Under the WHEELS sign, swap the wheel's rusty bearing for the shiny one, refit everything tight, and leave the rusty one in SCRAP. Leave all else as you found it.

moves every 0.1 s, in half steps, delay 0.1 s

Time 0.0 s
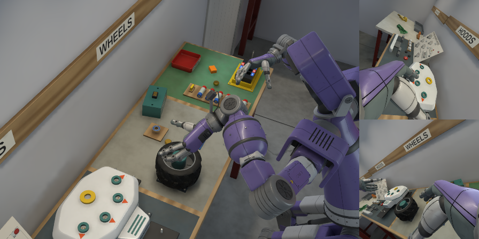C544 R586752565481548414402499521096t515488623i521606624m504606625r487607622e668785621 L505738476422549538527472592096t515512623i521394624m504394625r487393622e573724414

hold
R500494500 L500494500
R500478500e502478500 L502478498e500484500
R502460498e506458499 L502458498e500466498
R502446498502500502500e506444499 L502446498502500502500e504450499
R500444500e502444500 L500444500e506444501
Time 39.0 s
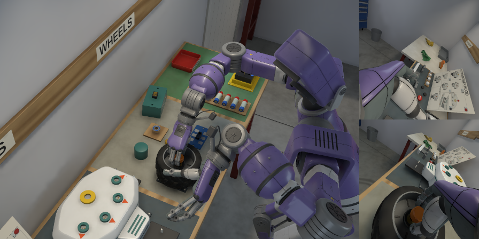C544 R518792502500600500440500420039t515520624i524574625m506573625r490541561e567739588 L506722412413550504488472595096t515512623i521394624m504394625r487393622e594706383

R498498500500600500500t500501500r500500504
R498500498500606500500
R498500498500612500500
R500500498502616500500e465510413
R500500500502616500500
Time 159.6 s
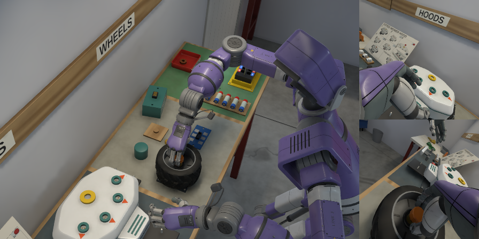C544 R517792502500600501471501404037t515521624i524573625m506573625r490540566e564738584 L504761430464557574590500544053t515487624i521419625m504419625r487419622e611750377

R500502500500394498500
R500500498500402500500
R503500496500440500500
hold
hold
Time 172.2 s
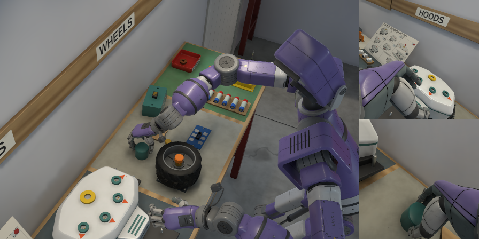C544 R482809526501600500405501532049t515512625i524577625m506576626r490540566e559741569 L504761430464557574590500544053t515487624i521419625m504419625r487419622e611750377

Rt502526495i499488498m500490496r500500498
Rt503542487i498481496m499483493r500500497
Rt504545485i498478495m499480493r500500497
R502490500t505545484i498476494m499478492r500500497
R502476500i498475494r500500497
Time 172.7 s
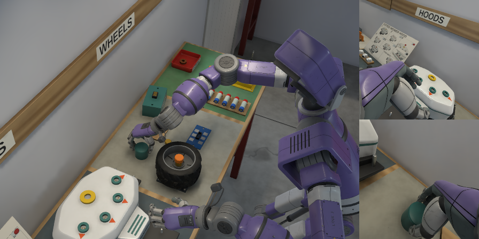C544 R482809526501600500405501532045t515516624i524576625m506575625r490540562e559741569 L504761430464557574590500544053t515487624i521419625m504419625r487419622e611750377

R500450502i497475494r500500497
R498426500r500501497
R500406500e501446510
R500398498m500478493r500501497e503440508
R504398497500496500500e505444509
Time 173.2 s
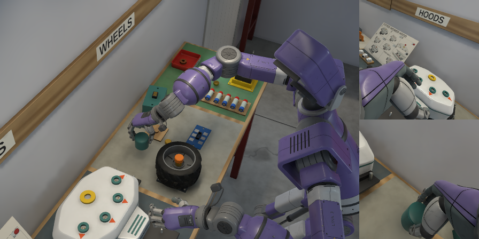C544 R482790526500600500405500532044t515516624i524576625m506575625r490541558e559730571 L504761430464557574590500544053t515487624i521419625m504419625r487419622e611750377

R513402490500492500500e509446511
R538420475500478500500r500501499
R571456451500460500500
R597482434500446500500
R608498428500440500500e519496541
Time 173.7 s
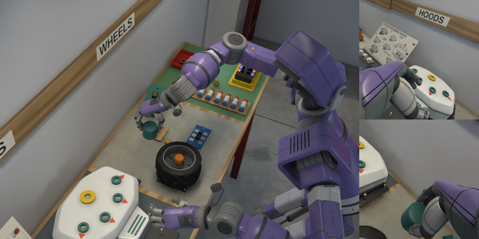C544 R495774518499600500400499508044t515516624i524576625m506575625r490543556e563721579 L504761430464557574590500544053t515487624i521419625m504419625r487419622e611750377

R604504429500440500500e514494528
R597508434500446498500e510500519
R577518448500456498500e505506511
R549536466498472498500
R524550483498486498500
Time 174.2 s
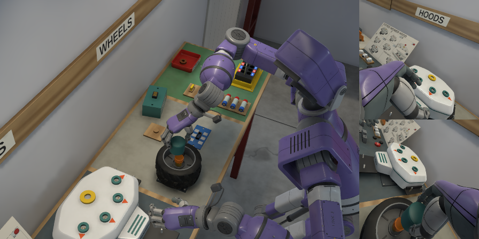C544 R516777503499600500406499466044t515516624i524576625m506575625r490543556e565722583 L504761430464557574590500544053t515487624i521419625m504419625r487419622e611750377

R509554493
R502550498
R500542500
R500528500
R500514500
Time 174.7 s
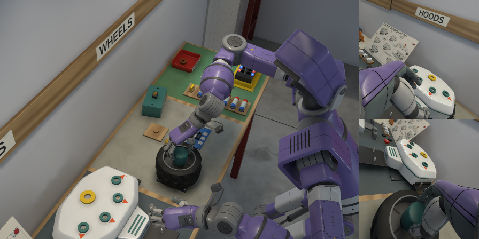C544 R518788502500600500407500465044t515516624i524576625m506575625r490543556e564729583 L504761430464557574590500544053t515487624i521419625m504419625r487419622e611750377

hold
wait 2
R498502502
R496506501
R494508501
R496510501
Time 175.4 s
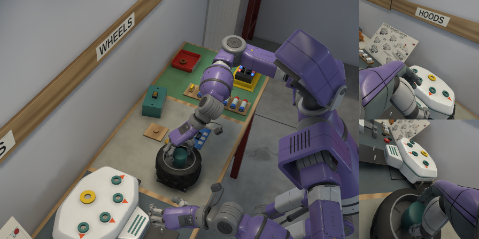C544 R517789503500600500406500465044t515516624i524576625m506575625r490543556e564730583 L504761430464557574590500544053t515487624i521419625m504419625r487419622e611750377

R500510500
R500510500
R500510500
R500512500
R500516500
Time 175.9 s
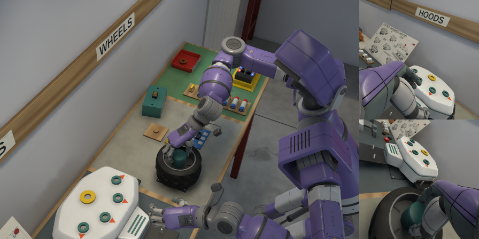C544 R517791503500600500407500465044t514516624i524576625m506575625r490543556e564731583 L504761430464557574590500544053t515487624i521419625m504419625r487419622e611750377

R502518500
R502520500e498504498
R502524500t508544485i497474493r500501500
R502526500t506544484i497476494m500477491
R502530500
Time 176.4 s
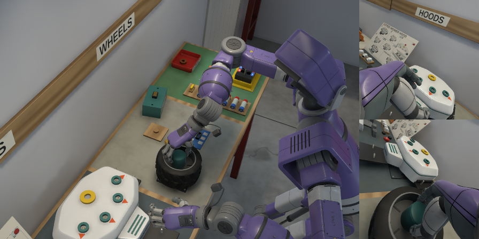C544 R517792503500600500406500465044t514516624i524576625m506575626r490543556e563731582 L504761430464557574590500544053t515487624i521419625m504419625r487419622e611750377

R500526502
hold
R498502500500500500500
R498502502
hold
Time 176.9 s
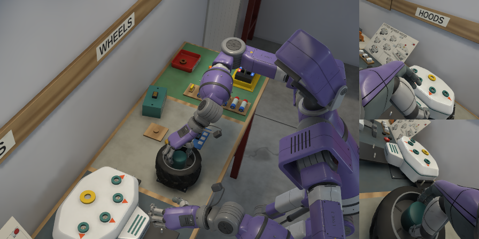C544 R517792502499600499407499464044t514515624i524575625m506574625r490543556e564732583 L504761430464557574590500544053t515487624i521419625m504419625r487419622e611750377

R500504502
hold
R498504502502500498500
R500504502
R500502502
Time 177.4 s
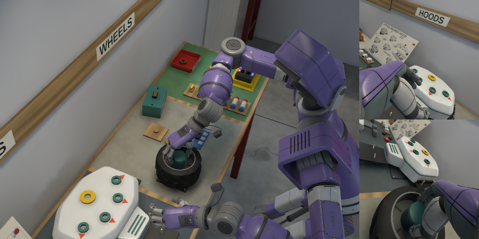C544 R517792502499600500407499464044t514515624i524575625m506574625r490543556e564732583 L504761430464557574590500544053t515487624i521419625m504419625r487419622e611750377

R502500502
R500498502
R500498502
R500496502
R500494502
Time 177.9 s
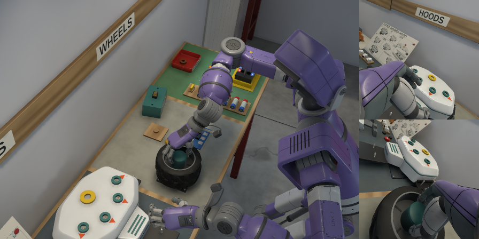C544 R517792503499600500407499464044t514515624i524575625m506574625r490543556e564731583 L504761430464557574590500544053t515487624i521419625m504419625r487419622e611750377

R500492502
hold
R500500500
hold
hold
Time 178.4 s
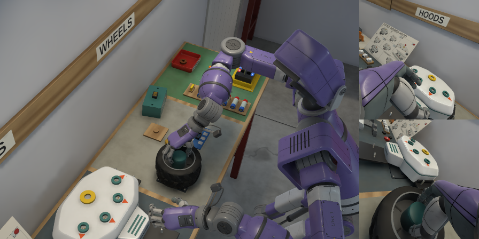C544 R517792503499600500407499464044t514515624i524575625m506574625r490543556e564732583 L504761430464557574590500544053t515487624i521419625m504419625r487419622e611750377

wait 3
Rt505541487i498479495m499480493
Rt502520497i499490499m500491498
R500498500t500499500i499500500m501500500
Ri499501500m500501500
Rt500499500i500502500m500502500
Rt500499500i500502500m500502500
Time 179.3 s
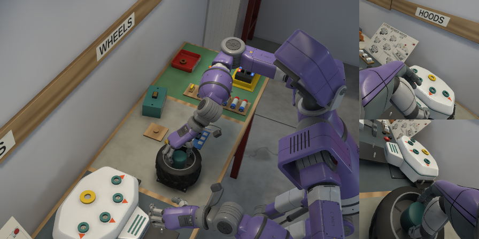C544 R517792503500600500407500464050t514512624i524577625m506576626r490543556e564731583 L504761430464557574590500544053t515487624i521419625m504419625r487419622e611750377

Rt500498500i500504500m500504500
Rt500493500i500509500m500509500r500498504
Ri500509500m500509500r500497506
Rt501496500i500505500r500497507
Rt501500500r500499505
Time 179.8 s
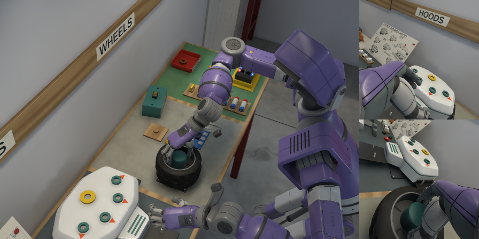C544 R517792503500600500407500464066t514505624i524587626m507585625r490540562e564731583 L504761430464557574590500544053t515487624i521419625m504419625r487419622e611750377

R500500502m500503500r500500504
hold
R500498500m499502500
hold
R500498500
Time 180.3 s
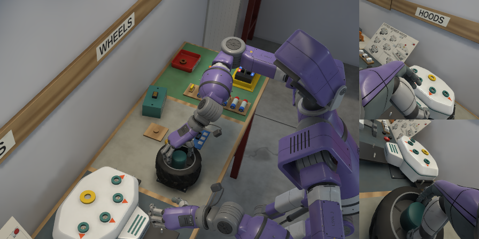C544 R517792503500600500407500464066t515506624i524587626m506587625r490540566e564731583 L504761430464557574590500544053t515487624i521419625m504419625r487419622e611750377

R500498500
R500486500
R500472500m500499500
R500450500
R500430502498500500500
R504422519486506498500e522464533
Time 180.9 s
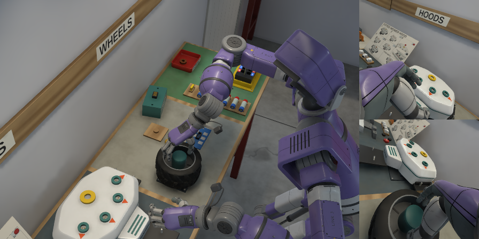C544 R517784503500600500407500464066t515506624i524587626m506587625r490540566e564726584 L504761430464557574590500544053t515487624i521419625m504419625r487419622e611750377

R509432540472516498500
R514452560458524496500
R517472569450528495500
R519486573446530495500
R519488573446532497500
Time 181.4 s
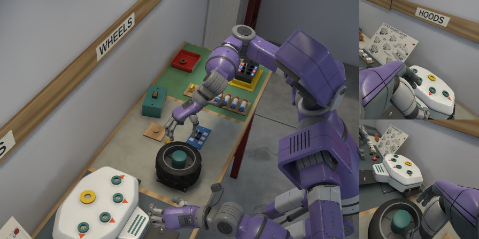C544 R520771514499595469402493482066t515506624i524587626m506587625r490540566e580730604 L504761430464557574590500544053t515487624i521419625m504419625r487419622e611750377

R519490573446532497500e597538575
R519490571446530495500
R519492569448528495500
R520492565450528495500
R515496552460524497500
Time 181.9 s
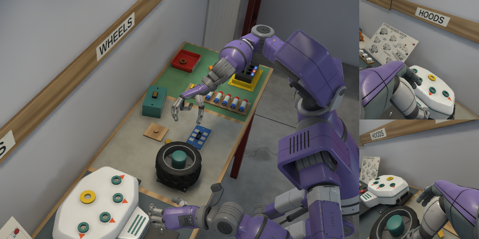C544 R524767531488571431401496513066t515506624i524587626m506587625r490540566e605739620 L504761430464557574590500544053t515487624i521419625m504419625r487419622e611751377

R511498536470516498500
R504498519484508500500
R501500506
hold
hold
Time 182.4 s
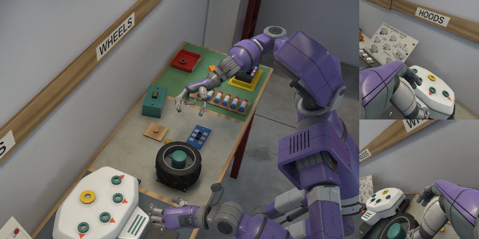C544 R526766537481557420403500523066t515506624i524587626m506587625r490540566e613741623 L504761430464557574590500544053t515487624i521419625m504419625r487419622e611751377

hold
hold
hold
hold
hold
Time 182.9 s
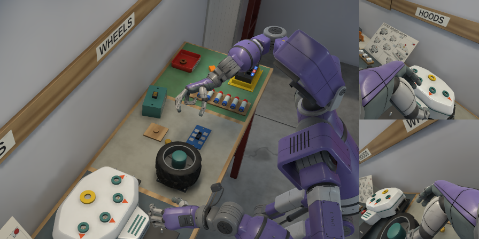C544 R526766537481558420403500523066t515506624i524587626m506587625r490540566e612741622 L504761430464557574590500544053t515487624i521419625m504419625r487419622e611751377

hold
hold
hold
hold
hold
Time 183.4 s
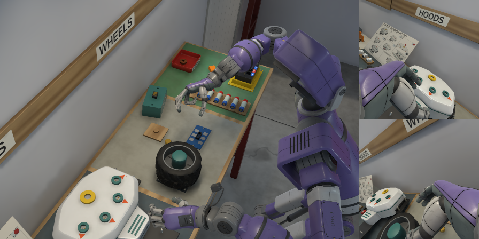C544 R526766537481558420403500523066t515506624i524587626m506587625r490540566e612741622 L504761430464557574590500544053t515487624i521419625m504419625r487419622e611751377

done
